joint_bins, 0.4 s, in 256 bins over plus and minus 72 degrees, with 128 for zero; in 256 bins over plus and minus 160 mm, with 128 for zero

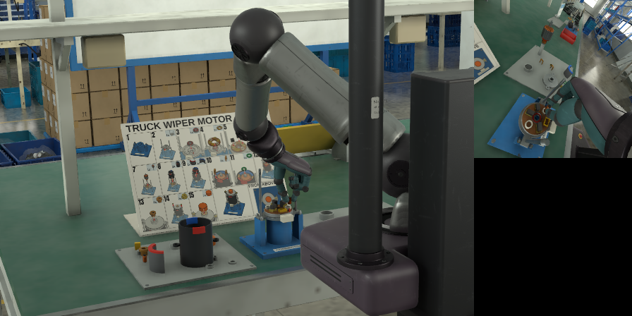R joints -49 49 -48 100 -7 42 111, 546 -8 117, 17 -2 -99, 0 -100 2, 0, tips 16 35 124, 16 56 126, 7 44 67, -10 42 60, -22 40 54. Torso joints 695. Base. Camera -1074 771 662, 90 -36 -24, -38 -93 -3

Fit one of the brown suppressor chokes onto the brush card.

128 129 128 128 128 128 129 0 128 128 128 128 128 128 128 128 128 128 128 128 128 128 128 128 128 128 128
